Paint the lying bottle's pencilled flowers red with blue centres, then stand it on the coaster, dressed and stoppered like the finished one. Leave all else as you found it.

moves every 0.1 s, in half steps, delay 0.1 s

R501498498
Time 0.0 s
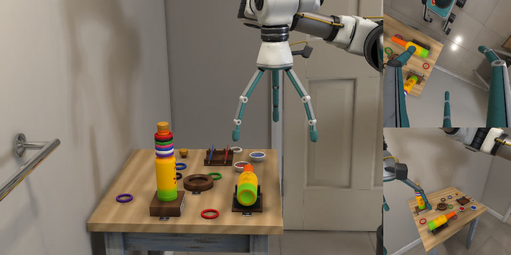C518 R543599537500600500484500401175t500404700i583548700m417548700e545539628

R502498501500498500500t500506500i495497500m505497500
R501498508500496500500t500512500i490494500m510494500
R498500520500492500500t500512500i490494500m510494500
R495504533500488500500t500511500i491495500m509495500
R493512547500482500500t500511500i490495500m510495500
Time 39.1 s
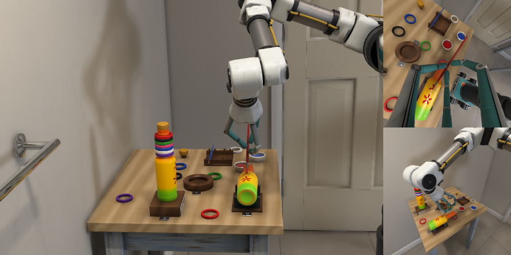C518 R533630603507581558599500488015t500494699i516508699m484508699e547532642

hold
hold
R501498498
hold
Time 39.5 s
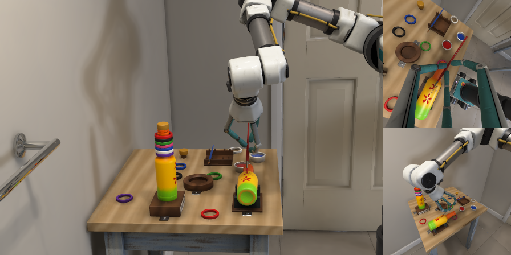C518 R533630603507581558599500488015t500494699i516508699m484508699e547532642

R502498491
R506500481
R506502476
R504506480
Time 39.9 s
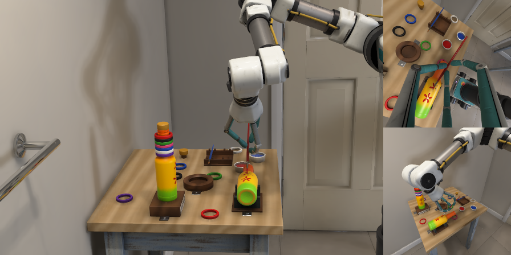C518 R533630602507581558599500488015t500494699i516508699m484508699e547532641

R502506489
hold
R503500500
R505494504
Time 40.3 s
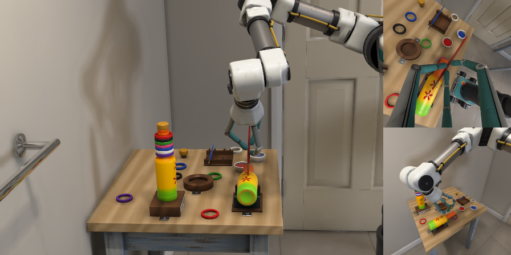C518 R534631600507581558599500488015t500494699i516508699m484508699e547533639

hold
R502498504
R502502501
hold
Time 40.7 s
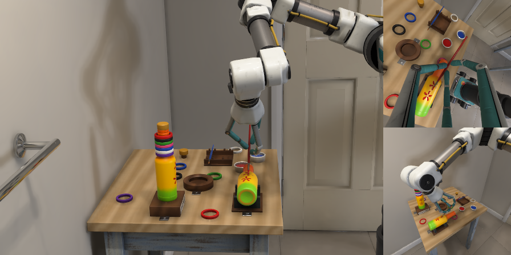C518 R534631601507581558599500488015t500494699i516508699m484508699e547532640

R502498501
R503492503
R503492505
R503498503e502496501
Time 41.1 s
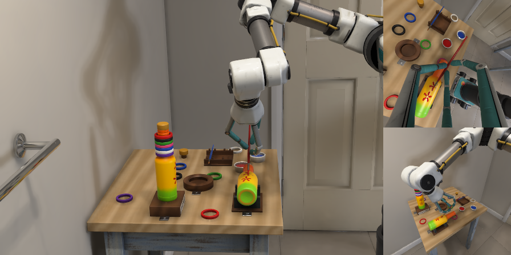C518 R534631602507581558599500488015t500494699i516508699m484508699e547533641

R502504501
hold
R501500498
R503492500
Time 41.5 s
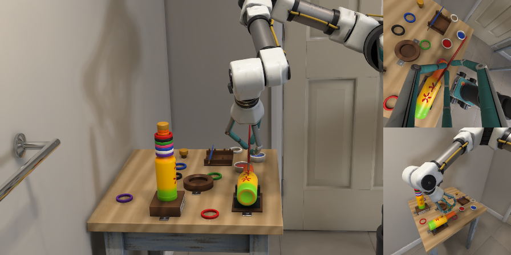C518 R534631602507581558599500488015t500494699i516508699m484508699e547532641

R510492498
R521496497
R525504496
R517510496
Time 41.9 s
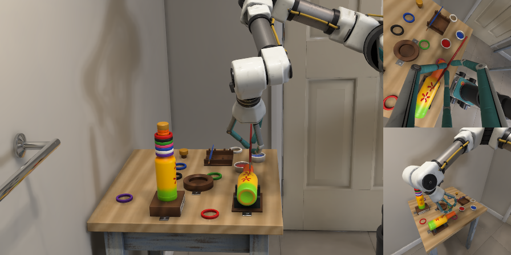C518 R535630602507581558599500488015t500494699i516508699m484508699e547532641

R507508498
hold
R498498499
R500492500
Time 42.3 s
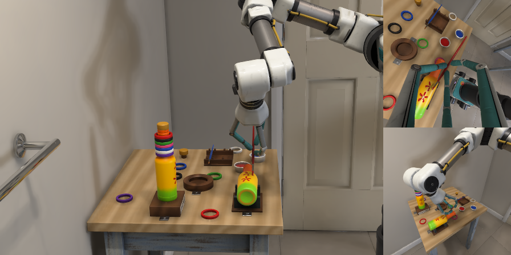C518 R537632602507581558599500488015t500494699i516508699m484508699e547532641

R498490499
R497496500
R497500500
hold
